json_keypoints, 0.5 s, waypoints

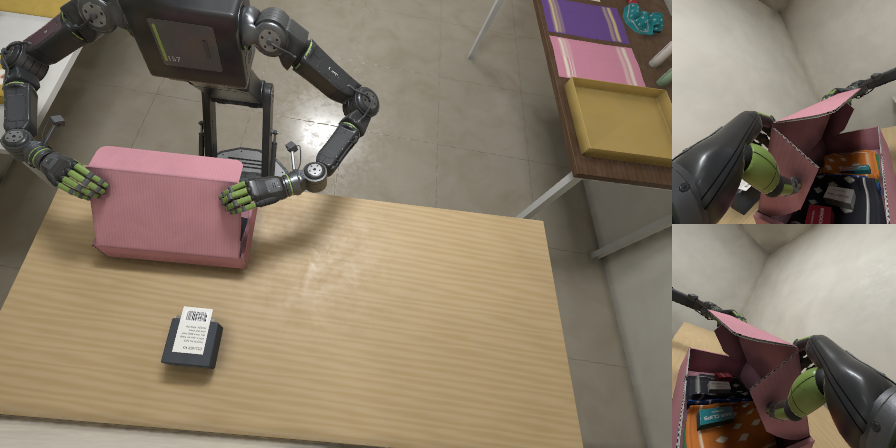R 454 -176 191, 20 75 -63, 41 52 75, 66, tips 14 6 124, 21 88 125, 4 85 125, -12 81 121, -27 83 109. L 448 169 193, 21 -76 -62, -44 49 -75, 65, tips 14 -7 124, 21 -88 125, 4 -85 125, -13 -82 122, -28 -84 109. Base. Camera 910 390 1082, -43 5 -90, -8 99 10
{"right": {"points": [430.6, -265.9, 266.7, 436.7, -198.1, 159.0, 472.2, -153.7, 223.1], "thumb": [14.1, 5.9, 124.3], "index": [21.0, 87.8, 125.0], "middle": [3.8, 85.4, 124.9], "ring": [-12.2, 81.2, 121.4], "little": [-27.4, 82.5, 109.1]}, "left": {"points": [422.7, 259.8, 266.8, 429.9, 189.8, 160.8, 466.7, 148.2, 224.5], "thumb": [13.8, -7.1, 124.1], "index": [20.8, -88.1, 125.3], "middle": [4.4, -85.1, 125.1], "ring": [-12.7, -82.1, 122.0], "little": [-27.6, -84.0, 109.0]}, "base": [0.0, 0.0, 0.000]}

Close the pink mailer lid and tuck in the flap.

{"right": {"points": [418.5, -265.8, 254.7, 430.3, -197.8, 147.9, 462.1, -154.2, 212.2], "thumb": [15.5, 7.1, 124.7], "index": [21.1, 85.6, 125.1], "middle": [3.8, 85.6, 124.9], "ring": [-12.2, 81.4, 121.3], "little": [-27.4, 83.1, 109.1]}, "left": {"points": [410.8, 260.0, 255.0, 423.6, 189.6, 150.2, 456.6, 148.8, 214.4], "thumb": [15.4, -8.4, 124.4], "index": [21.3, -86.8, 125.4], "middle": [4.4, -85.3, 125.1], "ring": [-12.8, -82.3, 122.0], "little": [-27.7, -83.8, 109.0]}, "base": [0.1, 0.1, 0.000]}
